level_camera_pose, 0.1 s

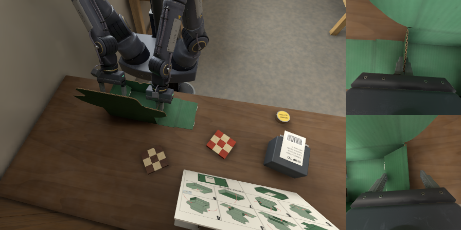R -298 651 437, -10 88 -46, -97 1 22, 92. L -87 690 370, -9 92 -38, -97 0 23, 3. Base. Camera 1548, -3 89 45, 100 4 0
R426663359490588454403501522092 L478672343491592462403500523003 B500500500

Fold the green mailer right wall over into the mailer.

R425664359489588454403500522052 L478672342491592462403500523016
